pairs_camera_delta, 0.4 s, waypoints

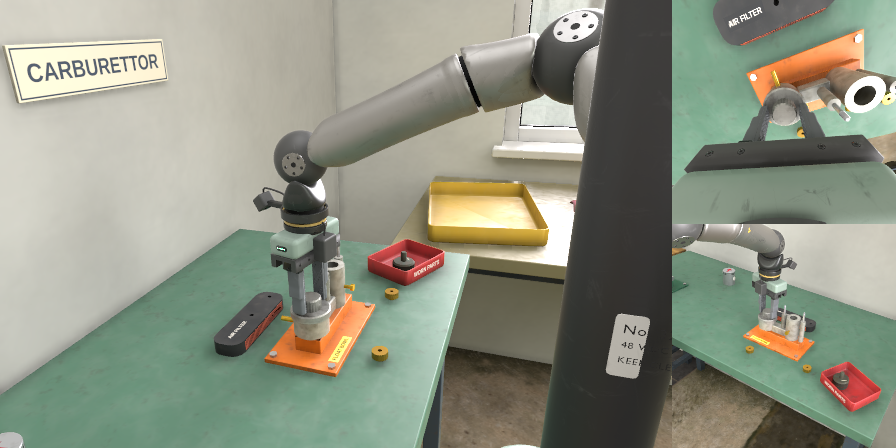R -41 116 779, 4 93 36, 56 -32 76, 43. Camera 482, -3 -93 -36

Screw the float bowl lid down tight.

position x=+1 y=+0 z=+0 rotation rx=+0.0 ry=+0.2 rz=+0.1 grip=-40
